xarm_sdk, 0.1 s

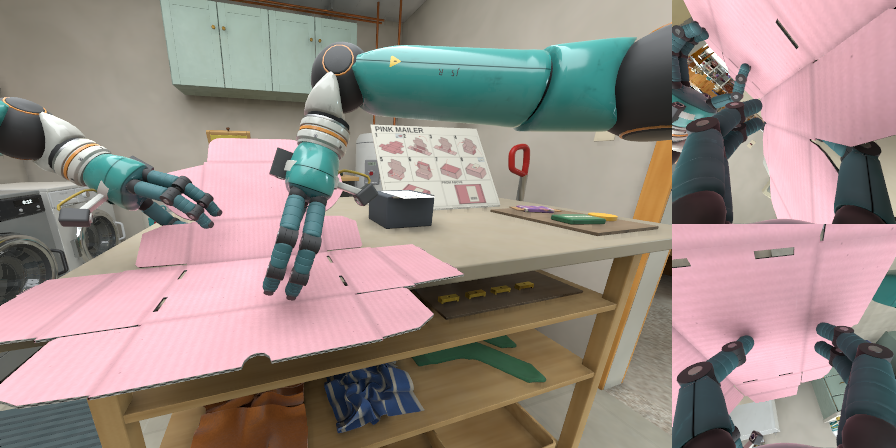R 467 -16 27, -16 34 -93, -99 -4 16, 69, tips 0 -43 145, 12 43 147, -12 43 147. L 590 99 57, -3 -83 -56, 70 38 -61, 47, tips 0 33 146, 12 -32 147, -12 -32 146. Base. Head -13 15. Camera 193 -20 151, 95 -21 -25, -22 -98 0
right.set_servo_cartesian([467.3, -16.0, 26.6, 170.3, 20.2, -91.0])
right.set_gripper_position(462)
right.move_thumb(0.0, -42.7, 145.2)
right.move_index(11.5, 43.1, 146.9)
right.move_middle(-11.5, 42.9, 146.8)
left.set_servo_cartesian([589.9, 99.4, 57.2, -132.8, 34.5, 150.0])
left.set_gripper_position(319)
left.move_thumb(0.0, 32.6, 145.6)
left.move_index(11.5, -31.8, 147.0)
left.move_middle(-11.5, -31.8, 146.5)
base.move(0.0, 0.0, 0.0)
head.move(-12.5, 14.5)

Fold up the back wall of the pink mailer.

right.set_servo_cartesian([466.0, -16.4, 18.5, 168.8, 19.9, -91.2])
right.set_gripper_position(513)
right.move_thumb(0.0, -50.7, 146.2)
right.move_index(11.5, 43.1, 146.6)
right.move_middle(-11.5, 43.2, 146.8)
left.set_servo_cartesian([582.6, 99.1, 58.1, -136.5, 38.2, 144.8])
left.set_gripper_position(220)
left.move_thumb(0.0, 27.4, 144.7)
left.move_index(11.5, -31.7, 147.0)
left.move_middle(-11.5, -31.7, 146.5)
